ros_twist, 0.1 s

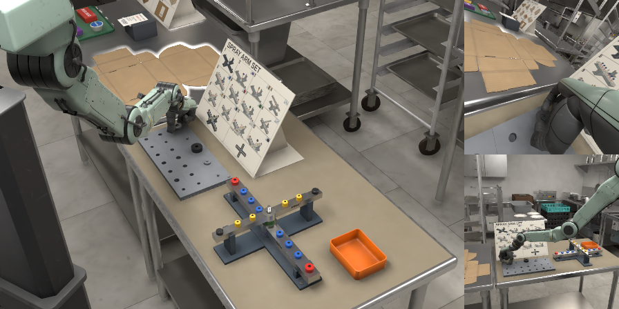R 743 218 20, -1 16 -99, 100 10 0, 12, tips 22 33 129, 24 76 131, 8 52 88, -14 49 78. Base. Camera -636 -864 1265, 66 42 -62, 50 -86 -4

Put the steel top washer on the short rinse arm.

twist: {linear: {x: 0.000, y: 0.000, z: 0.017}, angular: {x: 0.00, y: 0.00, z: 0.00}}
gripper: {position: 0.000}
thumb: {thumb_x: 0.000, thumb_y: 0.000, thumb_z: 0.000}
index: {index_x: 0.002, index_y: -0.012, index_z: -0.003}
middle: {middle_x: 0.000, middle_y: 0.001, middle_z: -0.013}
ring: {ring_x: 0.000, ring_y: 0.003, ring_z: -0.014}
cmd_vel: {linear: {x: 0.000, y: 0.000}, angular: {z: 0.00}}
